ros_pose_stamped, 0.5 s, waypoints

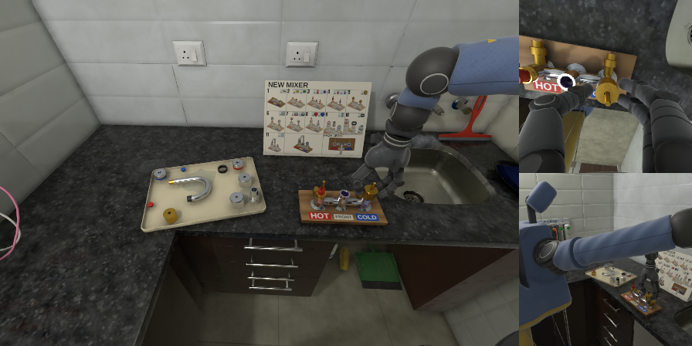R 559 -403 99, 0 0 -100, -4 -100 0, 42, tips 0 -33 177, 15 31 178, -15 32 178. Base. Head -6 44. Camera 136 -16 618, 71 -7 -70, -10 -99 0
pose: {position: {x: 0.5592, y: -0.4027, z: 0.0993}, orientation: {x: -1.000, y: 0.021, z: -0.001, w: 0.001}}
gripper: {position: 0.0417}
thumb: {thumb_x: 0.0000, thumb_y: -0.0328, thumb_z: 0.1768}
index: {index_x: 0.0152, index_y: 0.0313, index_z: 0.1779}
middle: {middle_x: -0.0152, middle_y: 0.0316, middle_z: 0.1781}
base: {forward: 0.0000, left: 0.0000, turn_left: 0.000}
head: {pan: -0.102, tilt: 0.766}

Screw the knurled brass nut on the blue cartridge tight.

pose: {position: {x: 0.5572, y: -0.4025, z: 0.0993}, orientation: {x: -0.954, y: -0.298, z: -0.003, w: 0.001}}
gripper: {position: 0.0288}
thumb: {thumb_x: 0.0000, thumb_y: -0.0268, thumb_z: 0.1768}
index: {index_x: 0.0152, index_y: 0.0232, index_z: 0.1779}
middle: {middle_x: -0.0152, middle_y: 0.0236, middle_z: 0.1780}
base: {forward: 0.0000, left: -0.0001, turn_left: -0.001}
head: {pan: -0.100, tilt: 0.766}
